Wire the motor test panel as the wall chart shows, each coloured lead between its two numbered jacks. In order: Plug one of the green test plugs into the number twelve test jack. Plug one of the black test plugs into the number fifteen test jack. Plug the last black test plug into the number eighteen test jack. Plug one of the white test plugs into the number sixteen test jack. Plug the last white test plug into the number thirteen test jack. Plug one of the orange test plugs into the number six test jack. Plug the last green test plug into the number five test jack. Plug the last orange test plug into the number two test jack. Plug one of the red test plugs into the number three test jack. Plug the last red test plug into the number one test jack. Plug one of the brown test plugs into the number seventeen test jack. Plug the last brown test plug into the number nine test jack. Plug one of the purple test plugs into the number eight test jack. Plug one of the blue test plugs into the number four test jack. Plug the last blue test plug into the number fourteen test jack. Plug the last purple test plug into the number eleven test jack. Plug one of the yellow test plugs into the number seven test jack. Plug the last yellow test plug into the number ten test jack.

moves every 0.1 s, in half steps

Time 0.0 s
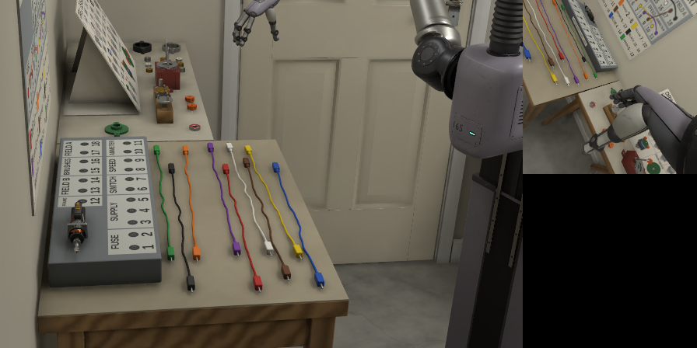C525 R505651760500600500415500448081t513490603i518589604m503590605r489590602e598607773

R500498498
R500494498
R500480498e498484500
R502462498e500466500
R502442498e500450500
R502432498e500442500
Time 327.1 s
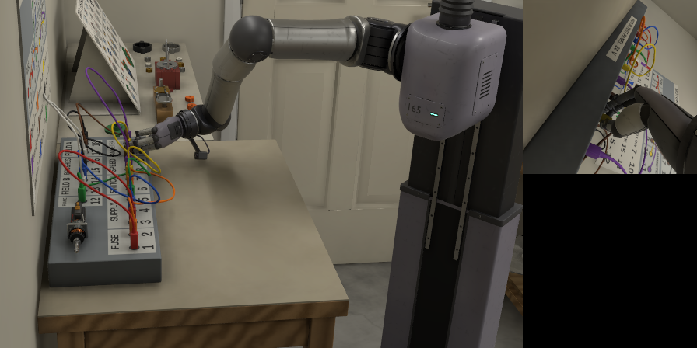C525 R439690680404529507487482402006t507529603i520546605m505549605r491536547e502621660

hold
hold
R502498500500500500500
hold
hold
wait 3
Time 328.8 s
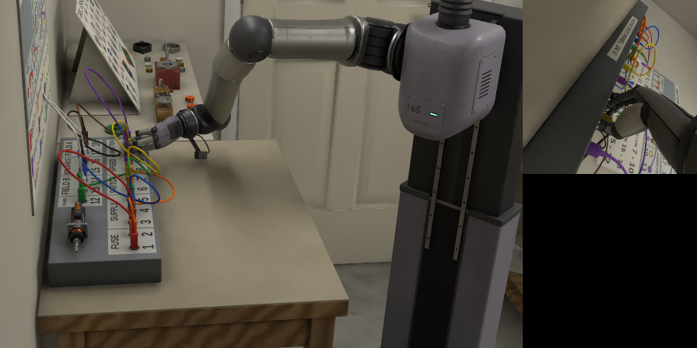C525 R439690681405529508487483402014t507525604i521550606m505553605r491536547e502621660

Rt504487500i499518499m500516499r500498505
Ri499513500m500510500r500498506
Rt503495500i499506500m500507500r500499504
Rm500506501r500500503
Ri500499500r500500502
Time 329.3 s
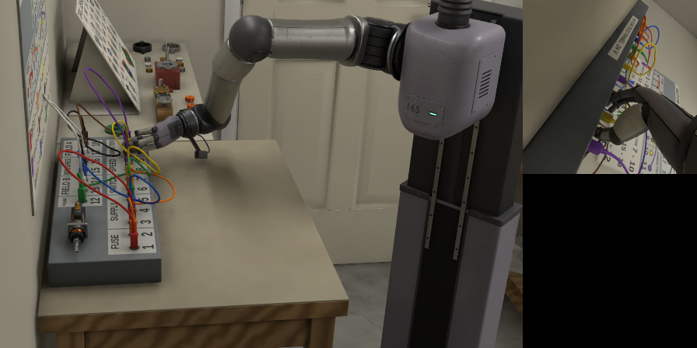C525 R439690682405529508487483402039t512513604i520566605m505563604r491534554e502621660

Rm500507501
R503496494
R507494493m500507501
R515488492m500507501
R525478491
R537458490m500507501
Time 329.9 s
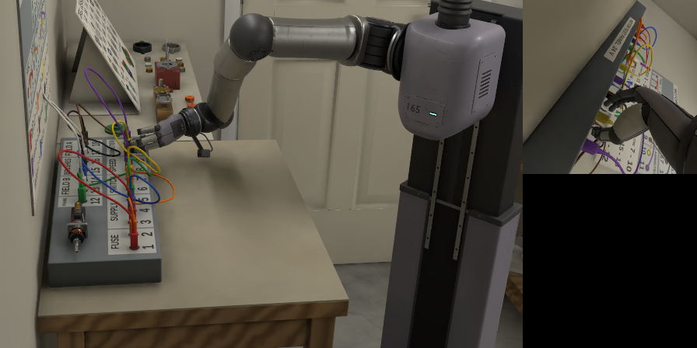C525 R441688681405529508487483402042t512513604i520565605m505569606r491534555e502620659

R545436493502500500500m501505500
R546406497502500498500m500498500
R546384499502500496500m500495499
R544368501501500492500
R547364505503500488500
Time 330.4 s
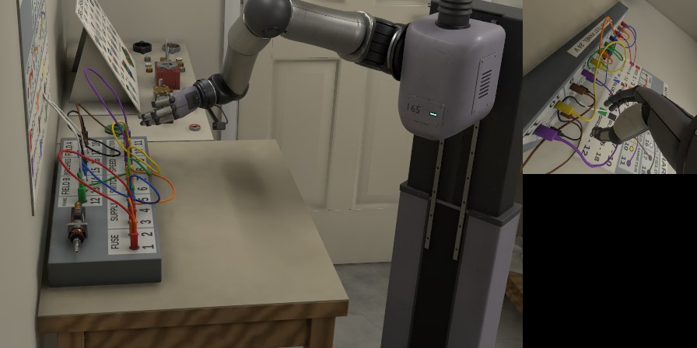C525 R449670680405532508487484402041t512513604i520565605m505567605r491534555e509607653

R555372508502502484500
R562386511502502482500
R557412510502502484500
R547438509503500488500
R531466505501500492500
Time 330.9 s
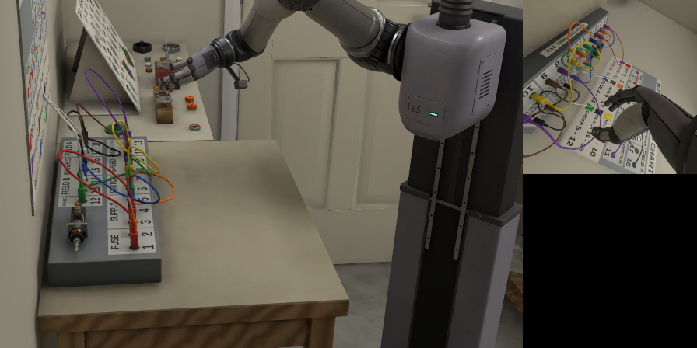C525 R459652682409541509485488402040t512513604i520565605m505566605r491534555e522591647

R516484502
hold
hold
hold
hold
